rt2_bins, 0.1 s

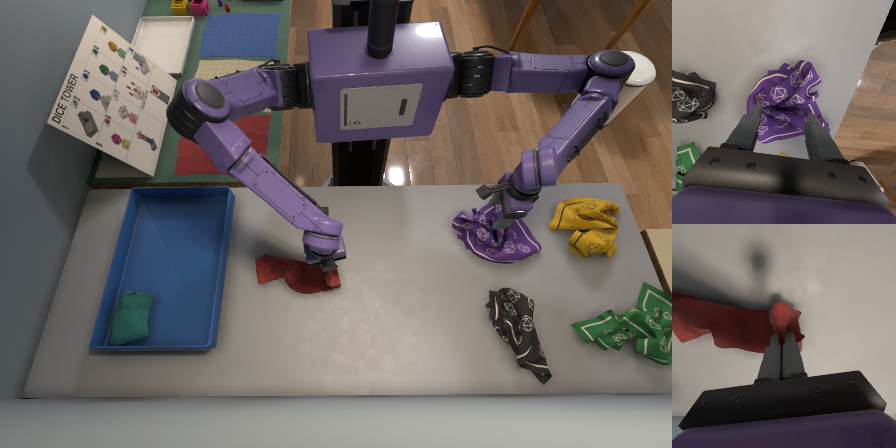R 465 -164 855, 0 0 -100, -15 99 0, 7. L 391 287 932, 0 0 -100, -99 12 0, 61. Base. Camera 766 -151 1757, -42 2 -91, 8 100 -1

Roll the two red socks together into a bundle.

0 129 122 124 129 127 126 244 128 128 128 128 128 128 90 128 128 128
